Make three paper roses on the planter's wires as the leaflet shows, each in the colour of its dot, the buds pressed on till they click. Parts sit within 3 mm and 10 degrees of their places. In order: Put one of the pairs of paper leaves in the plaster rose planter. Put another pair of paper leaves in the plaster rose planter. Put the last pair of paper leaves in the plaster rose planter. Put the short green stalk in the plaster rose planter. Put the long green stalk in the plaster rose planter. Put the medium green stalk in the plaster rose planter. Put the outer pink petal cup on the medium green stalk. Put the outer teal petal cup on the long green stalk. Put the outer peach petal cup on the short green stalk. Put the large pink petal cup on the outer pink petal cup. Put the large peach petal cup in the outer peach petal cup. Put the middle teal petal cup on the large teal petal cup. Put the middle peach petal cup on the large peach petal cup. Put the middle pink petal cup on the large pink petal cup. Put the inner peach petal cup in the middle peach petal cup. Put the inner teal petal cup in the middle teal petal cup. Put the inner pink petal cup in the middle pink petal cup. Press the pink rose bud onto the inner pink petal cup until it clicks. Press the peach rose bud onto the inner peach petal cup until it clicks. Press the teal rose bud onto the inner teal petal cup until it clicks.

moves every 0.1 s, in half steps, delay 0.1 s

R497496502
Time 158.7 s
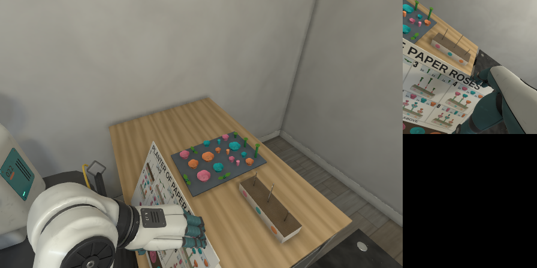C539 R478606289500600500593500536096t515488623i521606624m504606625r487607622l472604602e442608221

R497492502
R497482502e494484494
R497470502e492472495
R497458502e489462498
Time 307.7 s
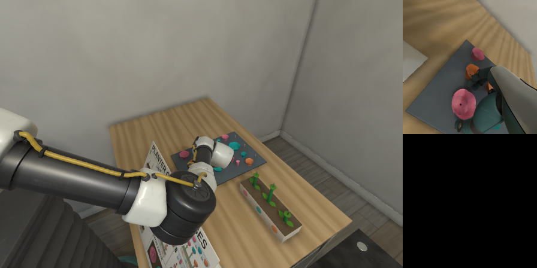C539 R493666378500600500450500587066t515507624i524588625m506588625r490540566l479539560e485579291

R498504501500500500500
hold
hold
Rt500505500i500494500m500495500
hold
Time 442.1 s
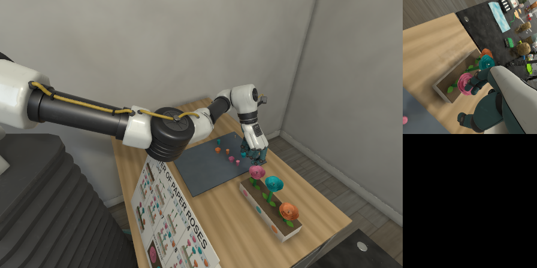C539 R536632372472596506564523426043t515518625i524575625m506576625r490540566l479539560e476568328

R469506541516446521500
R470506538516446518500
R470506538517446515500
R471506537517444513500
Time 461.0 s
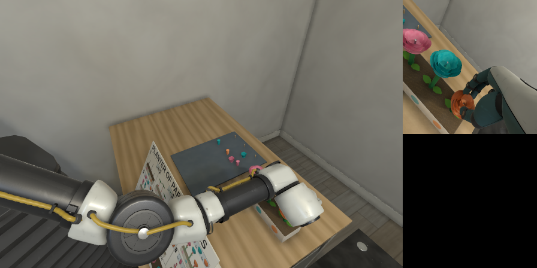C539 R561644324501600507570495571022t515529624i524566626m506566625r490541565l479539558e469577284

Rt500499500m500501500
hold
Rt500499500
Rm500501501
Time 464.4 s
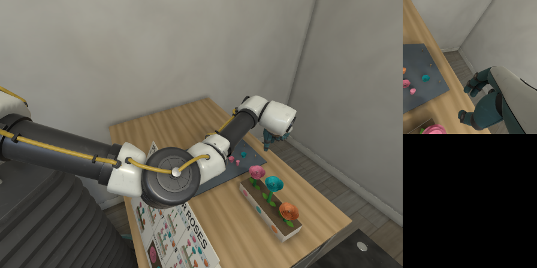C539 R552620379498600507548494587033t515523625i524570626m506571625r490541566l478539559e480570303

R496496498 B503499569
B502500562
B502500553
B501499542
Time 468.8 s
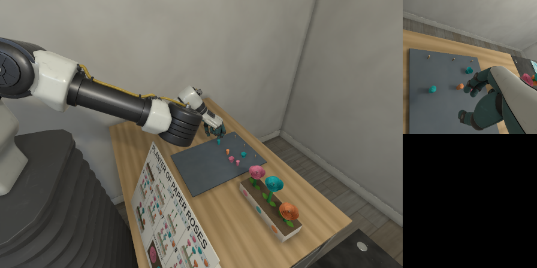C539 R507646419497600499598503478033t515523625i524570626m506571625r490541566l478539559e480575346

R500506496501504497500
R497502499
hold
hold
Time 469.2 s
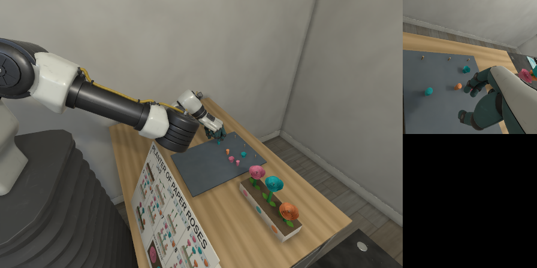C539 R507648418500600500597500474033t515523625i524570626m506571625r490541566l478539559e478578345

R500496500
hold
R507498500500498500500
R518498498501494502500
R538500493501488502500
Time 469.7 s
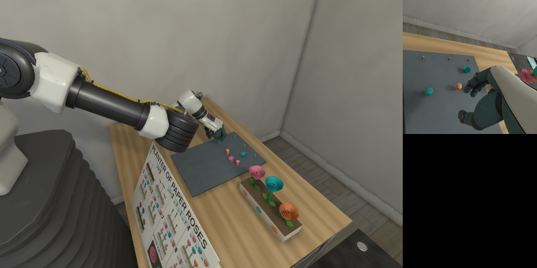C539 R508648418500600500597500474033t515523625i524570626m506571625r490541566l478539559e478578345

R556502488498482501500
R575504484498478501500
R589506479500474500500
R594506476502472499500
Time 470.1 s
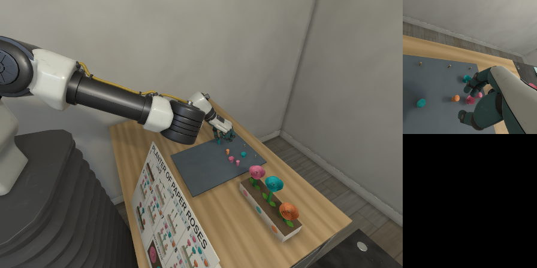C539 R519650416498600499599501486033t515523625i524570626m506571625r490541566l478539559e483570344

R590510474502474499500
R573518477502478499500
R553524483501484497500
R529524489501490497500
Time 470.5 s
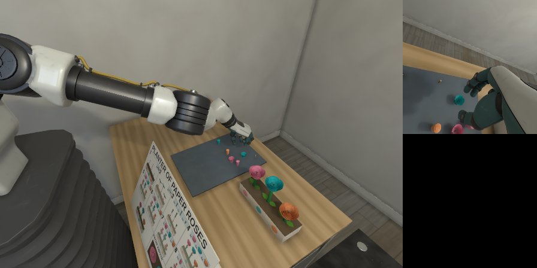C539 R538653411498600500600502504033t515523625i524570626m506571625r490541566l478539559e486565343

R508522495
R497516499
R493512500
R496504500
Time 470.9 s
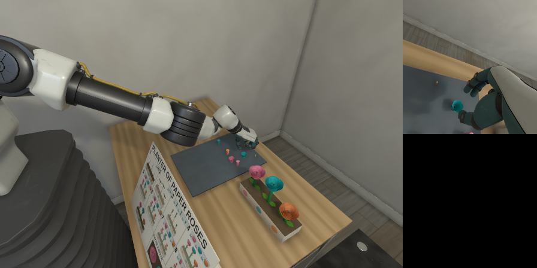C539 R543658409499600500600501509033t515523625i524570626m506571625r490541566l478539559e482572343

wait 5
R496494500
hold
hold
hold
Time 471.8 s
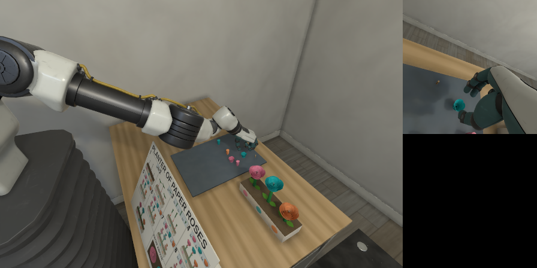C539 R542660410500600500600500509033t515523625i524570626m506571625r490541566l478539559e481574343

R499506498
R499518498
R496530498
R494532499
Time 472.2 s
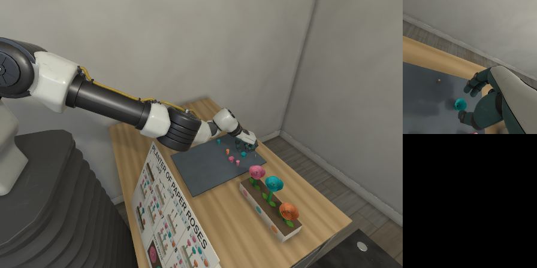C539 R543663409499600500600501509033t515523625i524570626m506571625r490541566l478539559e479577344

R494524499
R496512500
R497502499
hold
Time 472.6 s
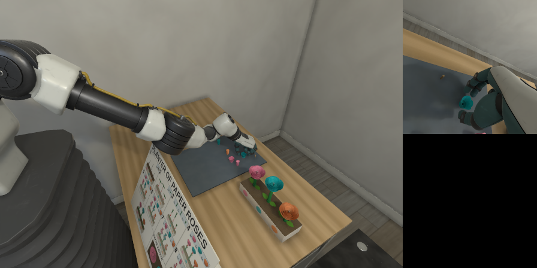C539 R542668409499600500600501509033t515523625i524570626m506571625r490541566l478539559e474582347

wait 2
Rt500506500i500494500m500495500
hold
Rt500502500i499498500m500498500
Rt500505499i499497499m500498499r500500499l501500499
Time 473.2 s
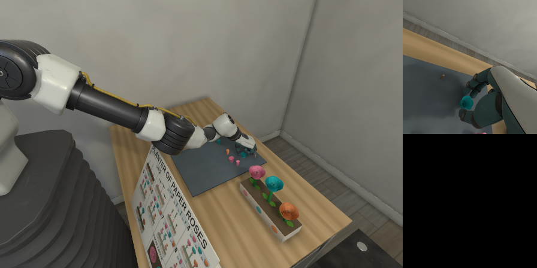C539 R543668409500600500600500509025t515527625i524566626m506567625r490541566l478539559e474583347

Rt500501500i500499500m500498500r500499500l501500500
Rt500501500
hold
hold
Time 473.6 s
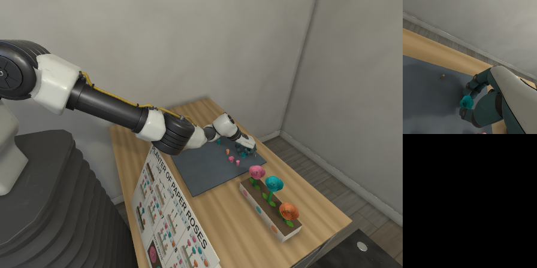C539 R543668409500600500600500509022t515528625i524565626m506566625r490540566l479539559e474583347

R498484501
R500470504499502498500t500501499
R508448516497506495500m500499499
R513430527495514492500m500498499
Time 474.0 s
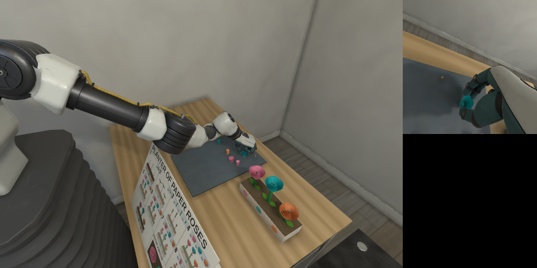C539 R543665410500600500600500508022t515528625i524564626m506565626r490540566l479539559e476581347

R517408534495530492500
R517394534497544492500t499501500
R512392523501554494500m500499500
R505404508505558497500
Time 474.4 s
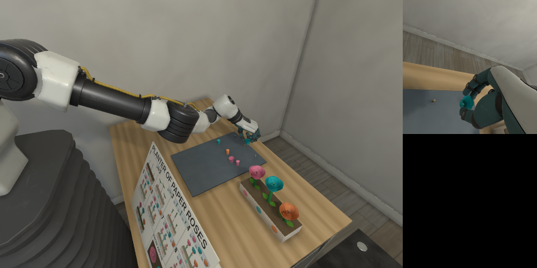C539 R547648416505600496599494488022t515528624i524564626m506565625r490540566l479539559e478576354

R501414497509558499500t500502500
R495422489510560501500
R492426479509560504500
R486432474506558506500
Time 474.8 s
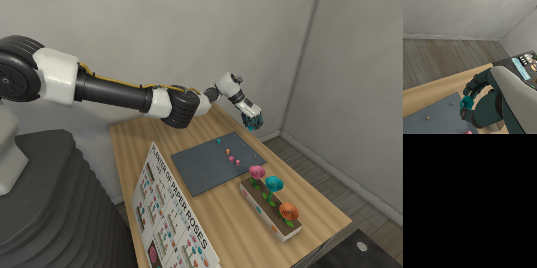C539 R548631417505600500585495448022t515528624i524564626m506565625r490540566l479539559e479570362

R482438468503552505500
R478450469500544504500t500502500m500498500
R478462473499534506500
R482472478498524504500
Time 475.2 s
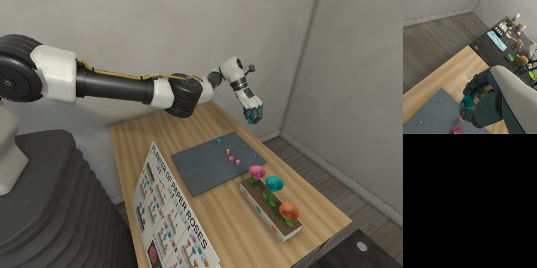C539 R546619412502600502560500420021t515529625i524564626m506565626r490540566l479539559e481563364

R486482485497514502500m500498499
R489488490498508501500
R491494494
Rt501502499
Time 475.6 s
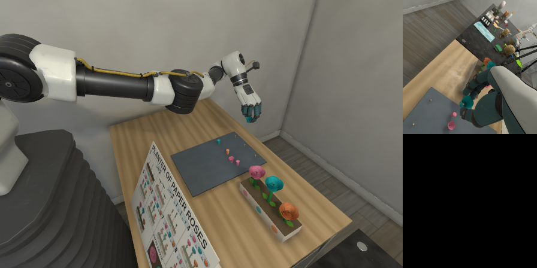C539 R543616410500600500550500413021t515529625i524564626m506565626r490540566l479539559e482561366

hold
hold
hold
hold
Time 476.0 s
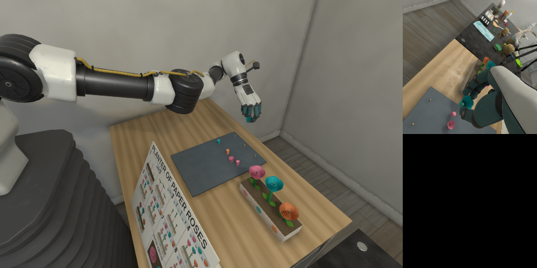C539 R543615410500600500550500413021t516529624i524564626m506565625r490540566l479539559e482561365

R493496493
R492496491t499502500
hold
hold
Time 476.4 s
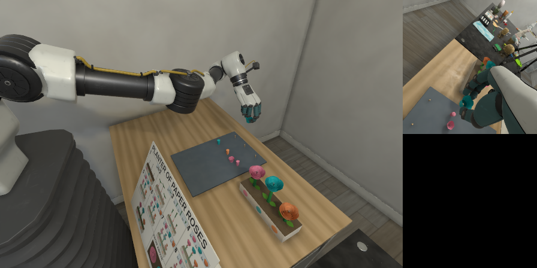C539 R543615409500600500550500413021t516529624i524564626m506565625r490540566l479539559e483560364

hold
Rm500499499 B500501497
B499503487
B499506471
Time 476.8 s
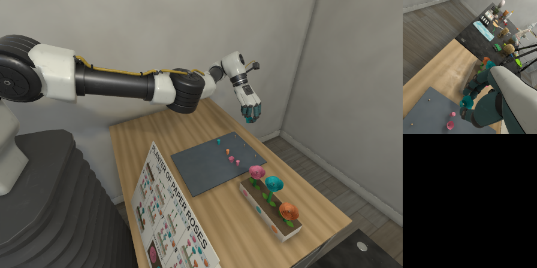C539 R543616409500600500549500413021t515529625i524564626m506565625r490540566l479539559e483560363

Rt500502499m500498499 B499509454
B499511442
B498512436
B498513434
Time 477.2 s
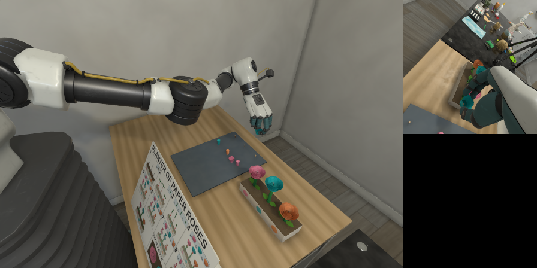C539 R549616385500600500538500408021t515529624i524564626m506565625r490540566l479539559e484560347

Rm500498500 B498512438
B499510448
B499507462
B500504479
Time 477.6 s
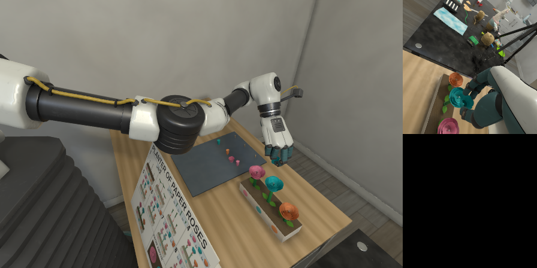C539 R553615348500600500521500402021t515529624i524564626m506565625r490540566l479539559e482560324

hold
hold
hold
Rt499502500
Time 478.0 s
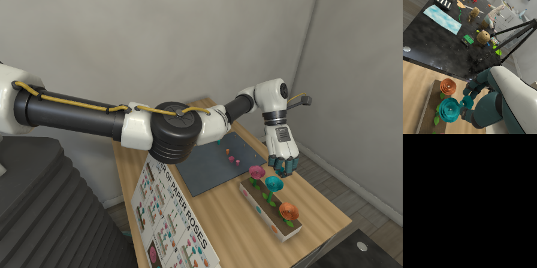C539 R553616342500600500517500401021t515529624i524564626m506565625r490540566l479539559e481560320

hold
hold
Rt500502500
hold
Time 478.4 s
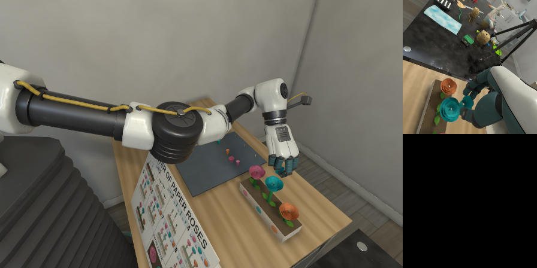C539 R553615342500600500517500401021t514529624i524564626m506565625r490540566l479539559e481560319

hold
R493498500
R491500501
R490502499
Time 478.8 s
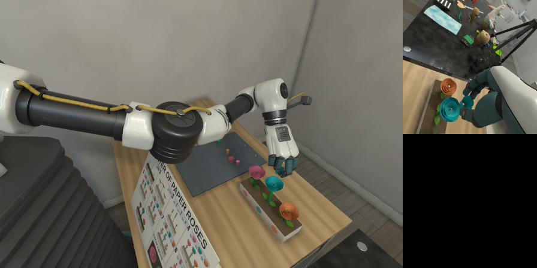C539 R553616342500600500517500401021t515529625i524564626m506565625r490540566l479539559e481560320

R492504498
R492502498t501502499
hold
hold
